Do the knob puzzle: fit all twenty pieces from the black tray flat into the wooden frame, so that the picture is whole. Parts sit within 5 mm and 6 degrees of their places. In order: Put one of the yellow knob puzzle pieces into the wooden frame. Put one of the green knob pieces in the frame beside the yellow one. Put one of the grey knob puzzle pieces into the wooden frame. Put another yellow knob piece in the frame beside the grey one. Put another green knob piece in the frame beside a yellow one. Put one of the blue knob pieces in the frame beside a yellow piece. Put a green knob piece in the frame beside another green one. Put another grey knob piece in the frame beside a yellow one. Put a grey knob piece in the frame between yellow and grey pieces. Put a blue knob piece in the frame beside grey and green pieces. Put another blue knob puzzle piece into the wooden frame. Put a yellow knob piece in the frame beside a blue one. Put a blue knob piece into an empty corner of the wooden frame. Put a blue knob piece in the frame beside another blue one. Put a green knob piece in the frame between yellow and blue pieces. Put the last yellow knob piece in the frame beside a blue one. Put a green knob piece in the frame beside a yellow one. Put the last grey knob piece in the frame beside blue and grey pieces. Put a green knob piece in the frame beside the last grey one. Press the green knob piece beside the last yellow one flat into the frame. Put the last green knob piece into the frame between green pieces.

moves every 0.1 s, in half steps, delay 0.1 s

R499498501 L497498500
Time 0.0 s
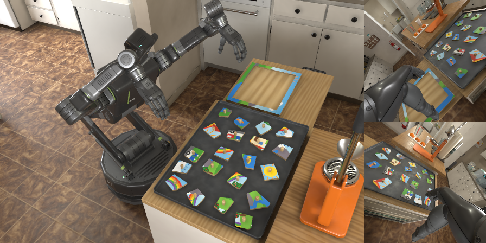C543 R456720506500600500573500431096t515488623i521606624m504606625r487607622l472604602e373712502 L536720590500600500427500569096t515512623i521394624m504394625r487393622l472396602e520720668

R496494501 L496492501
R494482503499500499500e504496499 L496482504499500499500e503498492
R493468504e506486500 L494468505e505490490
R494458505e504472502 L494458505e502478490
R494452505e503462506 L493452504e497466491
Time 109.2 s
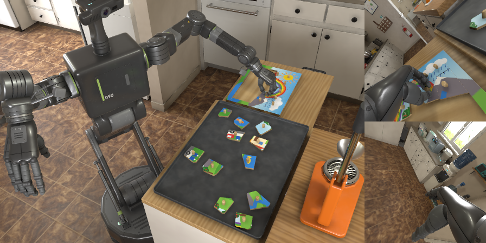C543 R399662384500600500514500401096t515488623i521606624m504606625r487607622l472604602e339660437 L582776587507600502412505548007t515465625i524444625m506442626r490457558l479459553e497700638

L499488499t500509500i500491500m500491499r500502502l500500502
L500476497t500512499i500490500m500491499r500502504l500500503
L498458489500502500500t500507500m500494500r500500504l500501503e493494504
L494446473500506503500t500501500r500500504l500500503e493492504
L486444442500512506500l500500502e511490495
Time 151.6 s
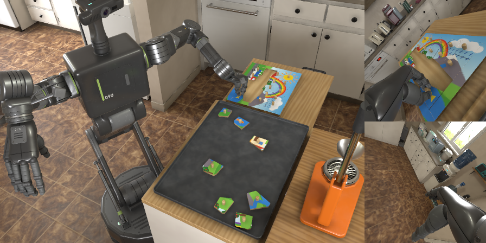C543 R399662384500600500514500401096t515488623i521606624m504606625r487607622l472604602e339660437 L550776591501600502426503433004t515465624i524447625m506445626r490458559l479459554e490712639

L499500499t500502500i500498500m500499500
Lt500502500i500497500m500498500
L500498497t500503500i500497500m500497500
L500488497t500506500i500491500m500492500r500500502l500501501
L500476497501502501500t500508500i500488500m500490500l500500503
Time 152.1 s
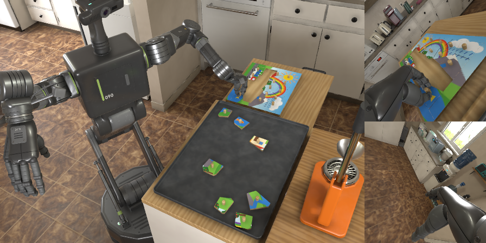C543 R399662384500600500514500401096t515488623i521606624m504606625r487607622l472604602e339660437 L549776590502600502426503433010t515468625i524444626m506442626r490458559l479459554e490712639

L504462493501512501500t500505500
L510454485501526501500t500501500r500500502l500500503
L519456474500546500500e484486509
L525466465500564503500r500500502e481482512
L531474460500574503500r499500502l500500501e487476510
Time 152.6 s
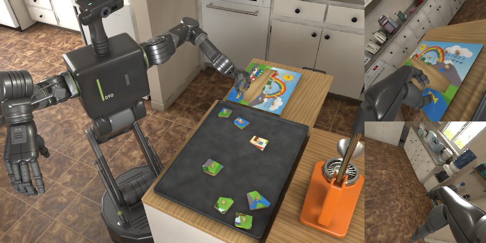C543 R399662384500600500514500401096t515488623i521606624m504606625r487607622l472604602e339660437 L552767587502600502412503452027t515474625i524432626m506432626r490458562l478460558e487708641

L532480456500580503500e493474507
L534484454499584501500r500500502l500501501
L531486454499584501500r500501501
L527488456499584501500r500501501e513462499
L521488455499582501500r500501501l501500501e519464496
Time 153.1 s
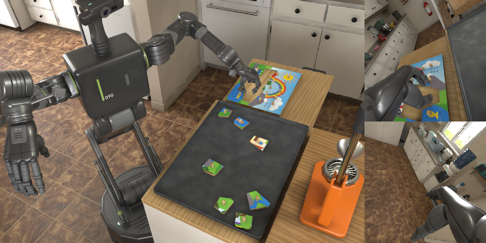C543 R399662384500600500514500401096t515488623i521606624m504606625r487607622l472604602e339660437 L559763577501600502401500514027t515474625i524432626m506432626r490459565l478461559e487702642

L517488457497582500500e529462490
L513490458497580500500e533472485
L510488458497580500500e537492481
L505490459499582501500e542514477
L503490459500584500500e548526472
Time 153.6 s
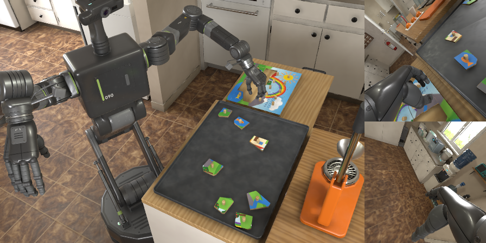C543 R399662384500600500514500401096t515488623i521606624m504606625r487607622l472604602e339660437 L563761567500600501433500574027t515474625i524432626m506432626r490460566l479461560e495695639

L498494458500584500500e553528466
L494496459500584500500
L491496459499584499500
L489496459499584499500
L484498460500582500500
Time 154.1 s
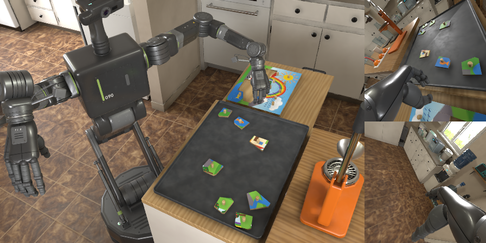C543 R399662384500600500514500401096t515488623i521606624m504606625r487607622l472604602e339660437 L563759557501600500500500600027t515474625i524432626m506432626r490460566l479461560e508700630

L480498461500582500500
L477498461500584500500
L473498462500584500500
L470498462500582500500
L463500463501582499500
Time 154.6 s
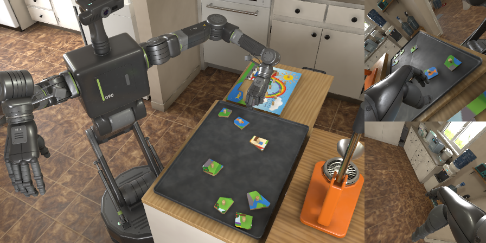C543 R400662384500600500514500401096t515488623i521606624m504606625r487607622l472604602e339660437 L558759547500600499567501574027t515474625i524432626m506432626r490460566l479461560e523696614

L457500463501582499500
L454500463500582500500
L457502463500580500500
L461506468501574501500
L467508474501562501500e523488446
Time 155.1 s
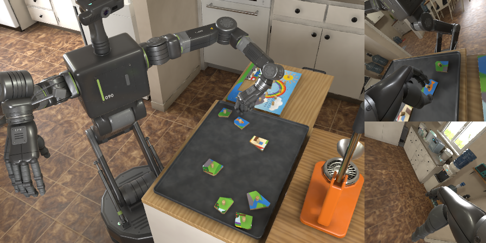C543 R400662383500600500514500401096t515488623i521606624m504606625r487607622l472604602e339660437 L548760538500600499599500512027t515474625i524432626m506432626r490460566l479461560e532693598

L475514482500544500500
L485518490499526499500
L492518497500512500500
L497512500
hold
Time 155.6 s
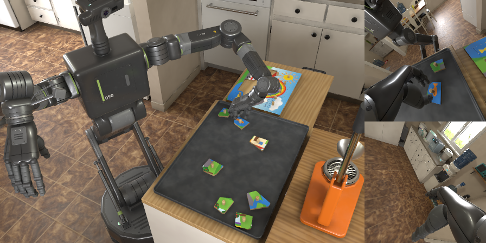C543 R400662383500600500514500401096t515488623i521606624m504606625r487607622l472604602e339660437 L543764534500600499597500477027t515474625i524432626m506432626r490460566l479461560e535691589

hold
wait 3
L496498501
hold
hold
hold
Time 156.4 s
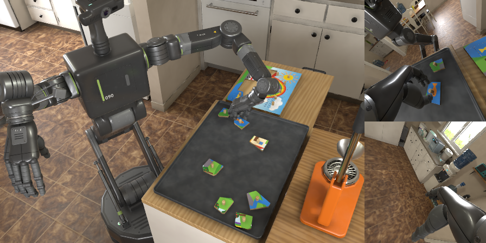C543 R400662383500600500514500401096t515488623i521606624m504606625r487607622l472604602e339660437 L542765534499600499597500477027t515474625i524432626m506432626r490460566l479461560e535692589

L499504501501500499500t500494500i500506500m500506500
L501512501
L501516501t500494500i499506500m500506500
L500516500t500495500i499506500m500506500
L497512500t500495500i500506500m500506500
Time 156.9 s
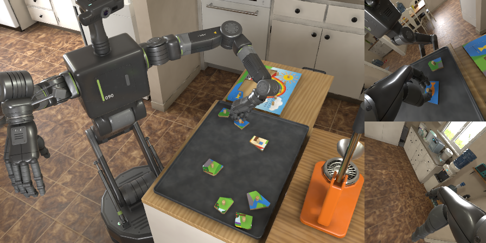C543 R400662383500600500514500401096t515488623i521606624m504606625r487607622l472604602e339660437 L543768534500600500597500477014t515468625i524438626m506439626r490460566l479461560e535692588

L497508500t500495500i500506500m500506500
Li500507499m500506499
Lt500497499i500502499m500502499
Lt500492497i499503498m500503498r500500499l500500498
L499496501t501490497r500500497
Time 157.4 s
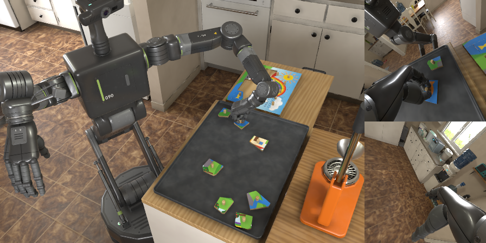C543 R399662383500600500514500401096t515488623i521606624m504606625r487607622l472604602e339660437 L543769534500600500597500477006t515465625i524444626m506445626r490460566l479461560e536692587

L499488501i499505499m500504498l501500497
L500476503r500500497
L500458508500494500500r500500497l501500498
L502448520500486500500l500500498
L506454541500470500500r500500497l500500498
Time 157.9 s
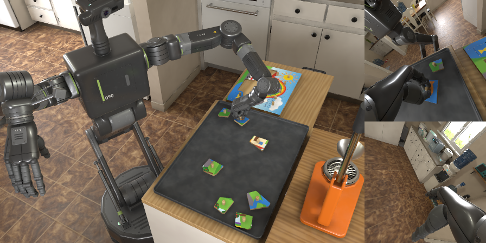C543 R400662383500600500514500401096t515488623i521606624m504606625r487607622l472604602e339660437 L543764535500600500598500480004t515464625i524444626m507444626r490460561l479461556e535692589

L511466564500452500500
L514482588500436500500r500499498l500499498
L518492601500426500500
L519498608500422500500e425532607
L519498608500420500500r500499499l500499499e421536597
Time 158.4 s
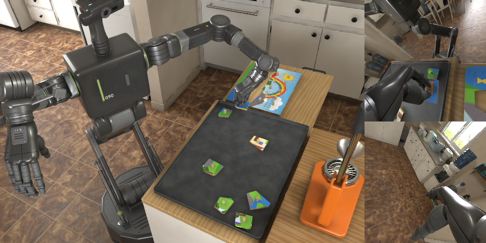C543 R400662384500600500514500401096t515488623i521606624m504606625r487607622l472604602e339660437 L547758554500600500596500528004t515464625i524444626m507444626r490459558l478460553e525695611

L518502607501420501500e414540587
L519508605503420500500e416528574
L519512605501420499500e413526565
L521516604501422499500
L520518602500422500500
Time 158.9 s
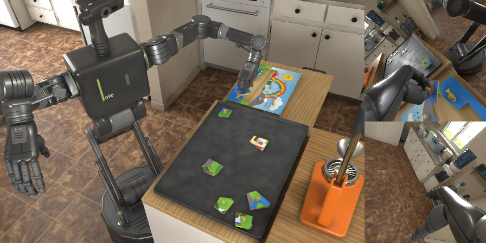C543 R399662384500600500514500401096t515488623i521606624m504606625r487607622l472604602e339660437 L553761584500600500549500587004t515464625i524444626m507444626r490458558l478459552e500704635

L520520600500424500500
L517526588501432499500
L515532571501446499500
L507536543501468499500
L504534519501484499500
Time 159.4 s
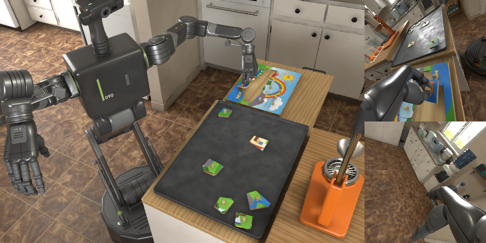C543 R399662384500600500514500401096t515488623i521606624m504606625r487607622l472604602e339660437 L557767604499600500500500600004t515464625i524444626m507444626r490458558l478459552e488707641

L503524503
L500512497
L500504497
hold
hold
